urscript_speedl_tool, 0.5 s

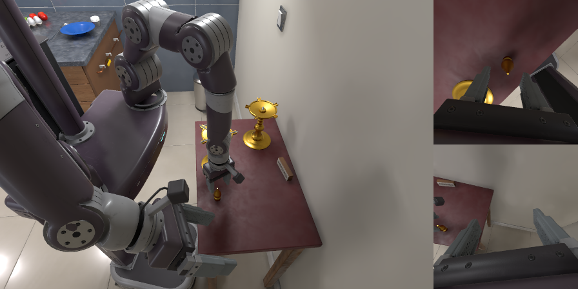R 1 416 149, 77 63 10, 34 -28 -90, 94. L 13 698 444, 1 100 -1, -85 1 -53, 54. Base. Camera 795, 1 74 67, 100 -1 0

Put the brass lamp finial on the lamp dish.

speedl(in_tool([0.000, -0.001, -0.001, 0.00, 0.00, 0.00]), a=5) # right
rq_move(0) # right
speedl(in_tool([-0.001, 0.003, 0.004, 0.00, -0.01, 0.01]), a=5) # left
rq_move(108) # left
set_base([0.000, 0.000, 0.000])
